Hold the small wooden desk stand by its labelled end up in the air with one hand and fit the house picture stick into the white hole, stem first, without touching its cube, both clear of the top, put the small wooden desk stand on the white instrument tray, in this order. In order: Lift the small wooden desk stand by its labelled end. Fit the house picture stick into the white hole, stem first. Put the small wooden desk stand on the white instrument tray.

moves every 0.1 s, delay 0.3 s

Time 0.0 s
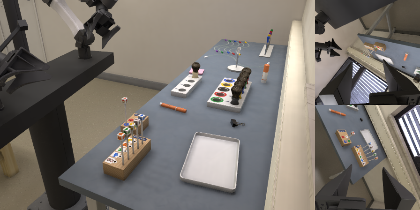C527 R425560423585552492531439427075 L435566529512553416565560547075

hold
R502498499497499500500 L502498498501504498500
R504495497491497500500 L504495495502510495500
R506493498486493500500 L514490487504517490500
R508492499481490500500 L528481477504523485500
R511490503475485500500 L544475464504529480500
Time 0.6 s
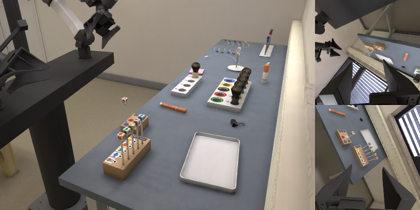C527 R425560423585552493531439427075 L435566529512553416565560547075

R514487506470480499500 L557477454503532477500
R516487509465475499500 L564487446503534477500
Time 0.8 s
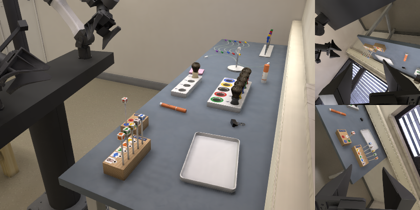C527 R425560423584553493533438429075 L436566529508555417567558546075

R519488511461471499500 L566500440502535477500
R521489513457467498500 L563514437502535478500
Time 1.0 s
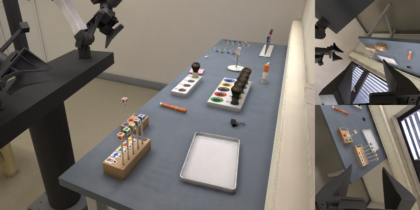C527 R426560424584554495538434435075 L442563524503557418576552539075

R523489516454464497500 L559526436501534479500
R525490517453462495500 L554536435500534480500
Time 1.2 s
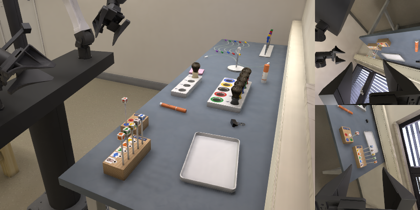C527 R428560426584554498545428447075 L451560517498558418585544529075

R526490518452461494500 L549545436499533481500
R528492518454461492500 L544553437498532482500
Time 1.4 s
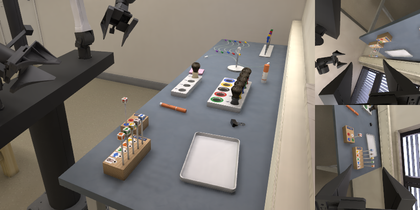C527 R430559428584554501550423460075 L458561510494559420590538521075

R528494517456462492500 L538560439498532483500
R528494517460465491500 L531567442497531484500
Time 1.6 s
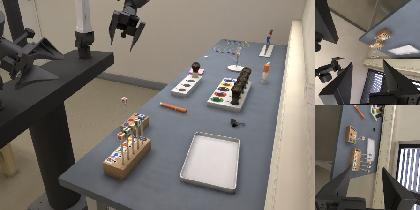C527 R433559432583555507555418487075 L469566499487561422596528505075

R527494515464469490500 L524572444497530486500
R524495513469473490500 L517574448497528488500
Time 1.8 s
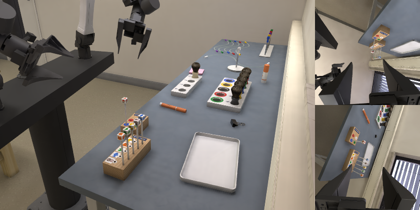C527 R436559436582556513554417511075 L475573491482562424598521493075

R521495511475478491500 L511573454497525490500
R518495508480483492500 L505564463497521492500
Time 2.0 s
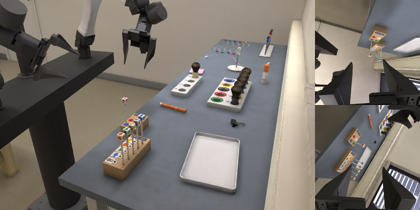C527 R439559439581556517549419532075 L481581483477563426597514481075

R515494505485488493500 L500551472498516495500
R512493503489492494500 L498535482498512497500
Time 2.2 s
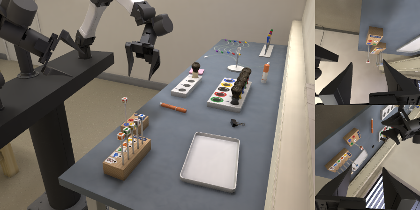C527 R442559441580556521542422547075 L484591476472564428595508471075

R510492500 L497520488498508498500
L498509492
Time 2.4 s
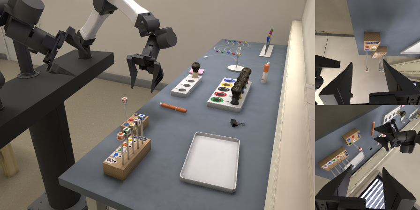C527 R443560443579557523538425554075 L485598472469564430593505464075

hold
hold
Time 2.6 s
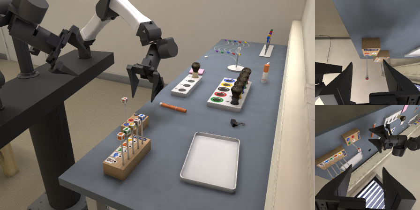C527 R444560444579557524534427560075 L485605469466565432591503458075

L500505492498501499500
L506509487498500496500
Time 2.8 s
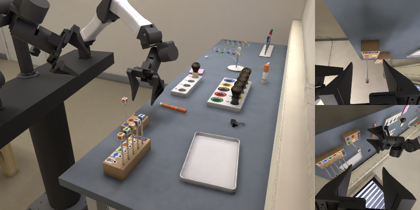C527 R444560444579557524533428561075 L485606468466565432590502457075

L508517481497499494500
L507527475
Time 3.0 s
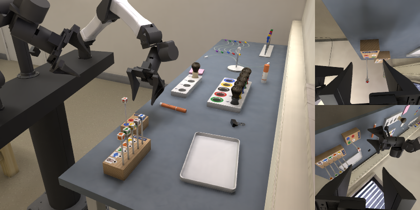C527 R444560444579557524533428562075 L485606468466565432590501456075

L504536471498499494500
L499542471
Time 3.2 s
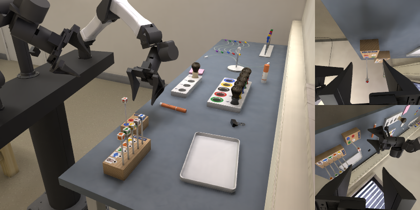C527 R444560444579557524533428562075 L486606467467565432590500456075

L496541472500500497500
L494535473
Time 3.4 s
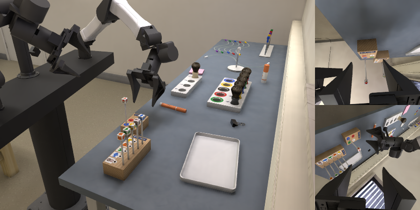C527 R444560444579557524533428562075 L486609464468564431590497456075

L496527476
L498519480
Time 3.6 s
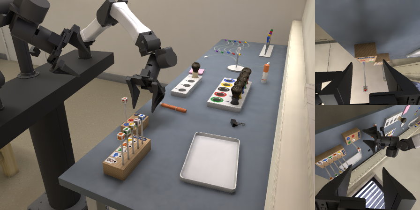C527 R444560444579557524533428562075 L485614461468565431589497456075

L500513485499499498500
L502510489
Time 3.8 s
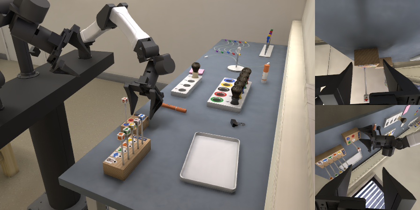C527 R444560444579557524533428562075 L483618458468565431589497455075

hold
hold
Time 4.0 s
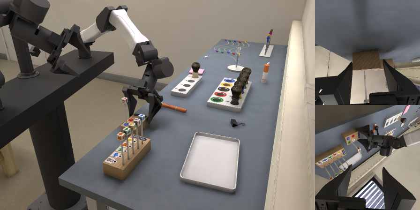C527 R444560444579557524533428562075 L483619457468565431589496455075

L503508496500499499460
L502508497501499499460
